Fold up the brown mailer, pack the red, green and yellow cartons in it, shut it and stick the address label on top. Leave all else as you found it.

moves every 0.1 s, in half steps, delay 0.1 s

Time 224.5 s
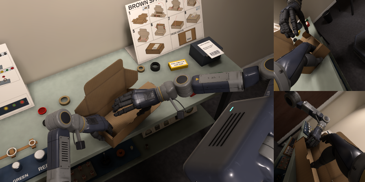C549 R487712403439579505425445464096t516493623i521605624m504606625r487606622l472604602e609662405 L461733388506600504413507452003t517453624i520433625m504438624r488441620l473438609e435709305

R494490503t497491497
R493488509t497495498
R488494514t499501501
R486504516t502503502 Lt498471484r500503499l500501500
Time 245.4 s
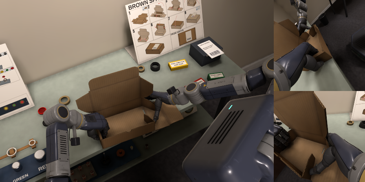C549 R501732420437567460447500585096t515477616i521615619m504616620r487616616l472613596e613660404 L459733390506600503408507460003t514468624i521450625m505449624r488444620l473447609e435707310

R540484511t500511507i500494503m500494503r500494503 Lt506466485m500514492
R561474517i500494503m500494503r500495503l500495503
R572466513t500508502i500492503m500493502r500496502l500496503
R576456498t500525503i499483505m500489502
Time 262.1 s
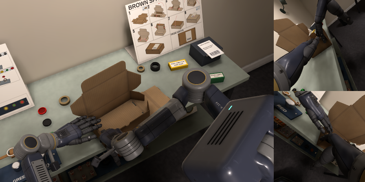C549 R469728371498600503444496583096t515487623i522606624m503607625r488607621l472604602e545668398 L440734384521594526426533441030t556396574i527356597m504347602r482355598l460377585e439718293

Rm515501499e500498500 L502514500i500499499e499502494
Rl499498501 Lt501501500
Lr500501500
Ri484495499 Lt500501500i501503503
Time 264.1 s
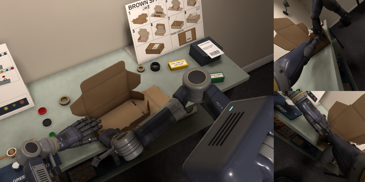C549 R469728371498600503444496583096t515487623i522603625m504606625r488607621l473599605e545667398 L441737384524592530427538442033t556396574i526354593m504343598r482354596l460377585e441720292

Rm517501499l500505497 L497534494485500512500i502511512m501509510
Rl499506497 L497538494483500512500i501512514m501509509
L495542493482500514500i501514515
Rm517500498 L495544493m500508508r501508509
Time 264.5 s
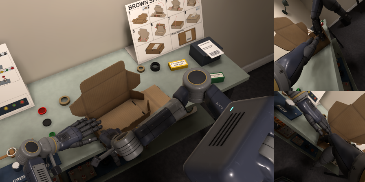C549 R469728371498600503444497583096t515487623i522604625m504606626r488607621l473602604e545668398 L441737384523593528427535442032t556396574i527352591m504346601r482353595l460377585e440720292

L495544493484500514500m500508509r501509510
Li501516517m501508509
Lr501510511
L497544494i501517518
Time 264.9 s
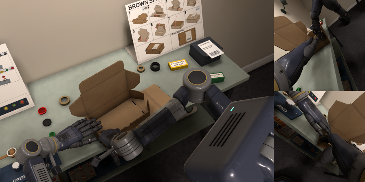C549 R469728371498600502444497583096t515487623i522604625m503606626r488607621l472605602e545668398 L440738384522594528427535441032t556396574i527352591m504345600r482353595l460377585e440720292

Li502518518r502511511
Rm518500498 Li502518519m501509510r502511512
Li502519519r502512512
Lm501509510
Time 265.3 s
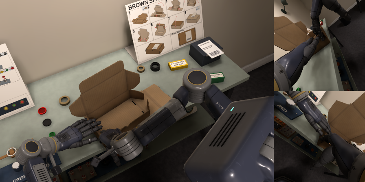C549 R469728371498600502444497583096t515487623i522604625m503606625r488607621l472605602e545668398 L440737384522593528427535441032t556396574i527353592m504346601r482354596l460377585e440720292

R504500500 L499544494i501520520m501510511l500500501
R502494498 L500544496i501520520
R502486498 L502544498i501521520r501511511
R502480500 Li501522521m500510510r501511511
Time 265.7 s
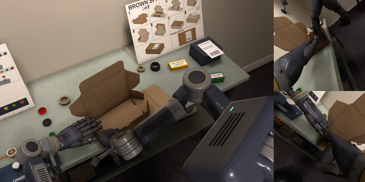C549 R469728371500600501444499583096t515487623i522604625m503607626r488607621l472605602e545667398 L441737384522593528427535441031t556396574i527354593m505346602r483356597l460377585e440720292

R500472500 L501546496482500514500i500523521r501511511l500501501
R500462500m518500497 Li500523521
R500454498
R500452498i484491499 Li500523520l500500499
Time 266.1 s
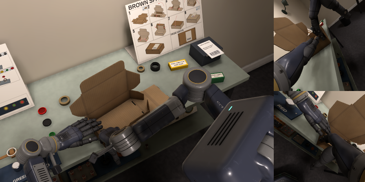C549 R469725371501600498444502583096t515487623i521598627m504607625r488607621l472605602e545666398 L441737384523593529427536442029t556396574i527355595m505349604r483357599l460378586e440720292

R498452500i485495498e500468498 Li500524520r500509509
R498456502i484498498m517497499 Lm499506507
R498468502i485501498 Lm499506506l501501501
Ri496507499m499499501 Lm500505505r501507508
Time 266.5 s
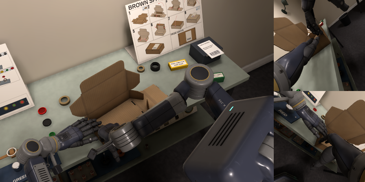C549 R469717371500600500444500583096t515487623i511593626m518607623r488607621l472605602e545662398 L441737384523593528427535441028t556396574i527358597m504349604r482357600l460377585e440720292

R498502502i505510498m487500502 Li501522518r501506507l501501502
Ri507511498m486500502 Lm501503504r501507507
Rm490497501 Lm500503503r502509509
Ri504507498 Lm500503503l500500501
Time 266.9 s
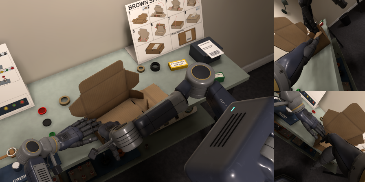C549 R469716371499600501444498583096t515487623i515599626m509610624r488607621l472605602e545662398 L441737384523593528427536441028t556396574i527358598m504349604r482356598l460377585e440720292

R497504504i502503499 Li501521518r501507507
Ri503501500 Lm500502502l500499500
Li501520518r501506506
Lm500502502
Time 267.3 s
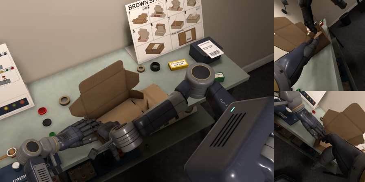C549 R469717371499600501444498583096t515487623i520606624m504606625r488607621l472605602e545662398 L441737384523593528427535441029t556396574i527357596m504348604r482356599l460377585e440720292

Ll500501501
R498502502 Li501522520m501502503l499500500
R505494505 L500540498l500501501
R524474511 L500526498m500502503l500500499
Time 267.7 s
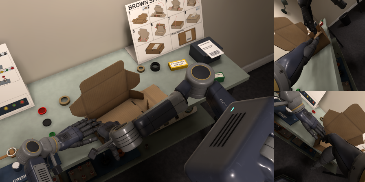C549 R469717371499600501444498583096t515488623i521606624m504606625r488607621l472605602e546662399 L441737384522593528427535441031t556396574i527355595m504346602r482355598l460377585e440720292

R541458521 L500512498m500502503r501506506l500500499
R553460536498500498500 L500502498i500522519l500500499
R557472551498498496500e572482529 L502488500486500514500m500501500l500500501
R561484567499496494500e586484529 L506468501482500516500i499520516m500498497r500501501
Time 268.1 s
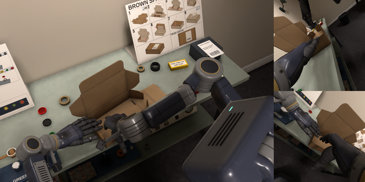C549 R477709376499600501444499583096t515488623i521606624m504606625r488607621l472605602e554659403 L441735384521595525426532440027t556396574i528360601m505348604r483360602l460377584e439719293

R564492577499496492500e590494525 L512448502478500521500i498515511m500498498r499496496
R565494581499496492500e593502521 L517432506476500521500i498508505r499494494l500500499
R565494581499496494500e595504514 L523424509480500519500i499490493m500497496l500499498
R566494578499496494500e590504507 L530428514489500511500i500482486m500498497
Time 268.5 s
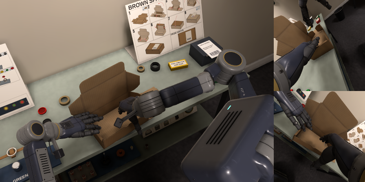C549 R490707393505600500442503581096t515488623i521606624m504606625r488607621l472605602e574657408 L442725385510599511424515437018t556396574i526379616m505347603r483358600l460377585e433710298

R566496578497496494500e583506500 L529440519495500505500i500483486m500499499l500499499
R563496581497496494500e580508496 L518468512i500490491m500501500l500499498
R563496581499496492500e574506493 Li500494493m500501501
R563494581499496492500e565506490 L500500498
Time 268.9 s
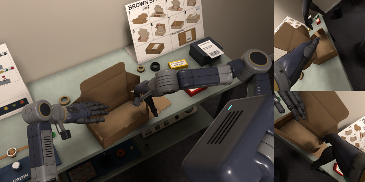C549 R505706411509600498439507579096t515488623i521606624m504606625r488607621l472605602e594658409 L447713388504600505423507436028t556396574i526360601m505346601r482355598l460378586e430701305

R559494581499496494500e553510489 Li500500499
R545496585500498496500e535506492 Li500501500
R523498590 L502500498i501497496
R500500595502500498500
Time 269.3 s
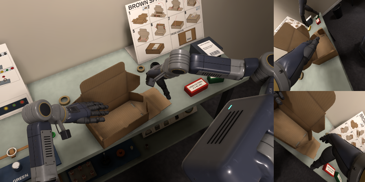C549 R517705430514599498437510577096t515488623i521606624m504606625r488607621l472605602e605659406 L447713388504600506423507436028t556396574i526361602m505346602r482355598l461379588e430701305

R486500584
R490500546
Li500497496
hold
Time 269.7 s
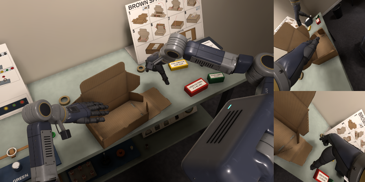C549 R516705447515599498437511577096t515488623i521606624m504606625r488607621l472605602e601661408 L447713388505600505423507436028t556396574i527360601m505346602r482355598l461379588e430701305

hold
hold
hold
R501498496 L500500498
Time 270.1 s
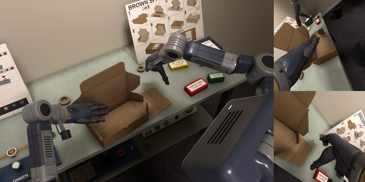C549 R516705446515599498438511577096t515488623i521606624m504606625r488607621l472605602e601661408 L447713388504600506423507436028t556396574i526360601m505346602r482355598l461379588e430701305

L500500498
R501498496
hold
hold
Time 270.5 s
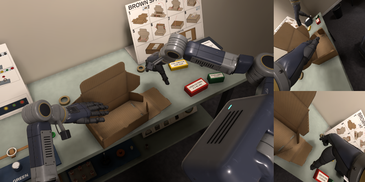C549 R516705446515599498438511577096t515488623i521606624m504606625r488607621l472605602e602661408 L447713388504600506423507436028t556396574i526360601m505346602r482355598l461379588e430701305

Ll499499498
Lt505503502i500499498m500501501
Lt521524515i498509508m500509508r501503503
Lt519554534i496519516m499522517r502513512l502501501
Lt492580545i496527518m499533518r503520516l506507508
Lt447591536i497521512m499532514r504525517l509510509
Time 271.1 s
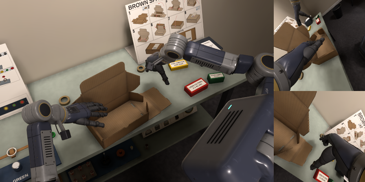C549 R516705446515599498438511577096t515488623i521606624m504606625r488607621l472605602e602661408 L447713388504600506423507436039t575418588i524370611m504356611r483360602l461381590e430701305

Lt446565518i498515507m500522508l508512509
Lt463537502m500514503r502517507l505508506
Lt487515497r501511504
Lt492506498l502502502
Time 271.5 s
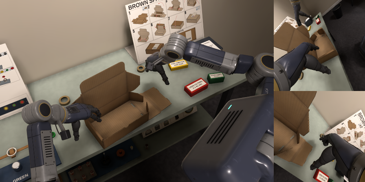C549 R516705446515599498438511577096t515488623i521606624m504606625r488607621l472605602e602661408 L447713388504600506423507436096t522509624i521396625m504392625r487389620l470394601e430701305

Lt494502499
hold
hold
hold
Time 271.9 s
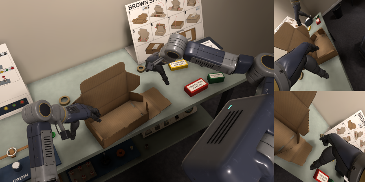C549 R516705446515599498438511577096t515488623i521606624m504606625r488607621l472605602e602661408 L447713388504600506423507436096t516512623i521396625m504394625r488393622l472396603e430701305

hold
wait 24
R495524507t500503501i500497501m500496500r500496500l500498501 L518504514495502509500t500492501i500503500m500504500r500504500l500503502
R488548514500504500500t500512501i500489501m500488500r500487500l500491505e479522507 L538508528488504516500t500483501i500511500m500512500r500512500l500509505
R484560516i500489501m500487500r500487500e476522505 L545510535484504518500t500484501i500510500m500513500l500509505
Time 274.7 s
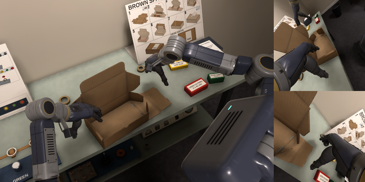C549 R515708447515599498438511578096t515489623i521604625m504604625r488604621l472603603e601662408 L449714390500600503422502437095t515508624i521399626m504396625r488396622l472398604e430700307

R484560516500504500500t500511500i500489500m500489500r500494500l500493503 L542512533484504516500t500488500i501508499m500513500r500511500l500509504e507466554
R486554516500504500500t500510501i500496500m500498500r500496500l500495502 L531518522489504511500i501508499m500510500r500511500l500508503
R485548512502504500500t500503500i500498500m499498500 L518524512495502507500t500488500i500504500m500503500r500508500l500504501
R491544505i500499500 L508536501t500499500i500503500m500502500r500502500l500503501
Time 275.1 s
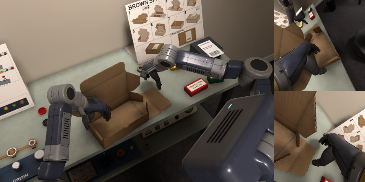C549 R512721451515599497441511580073t515504625i521592626m505592625r488593621l473591608e596667409 L457717396490599492421487440066t515493624i521412625m504412625r488411622l472410609e432694317

R496532500 L504536500t500501500i500502500m500502500r500502500
R502524498500500502500m500499500 L502538498
R504522498 L500538498l500500499
R503522496 L500538498
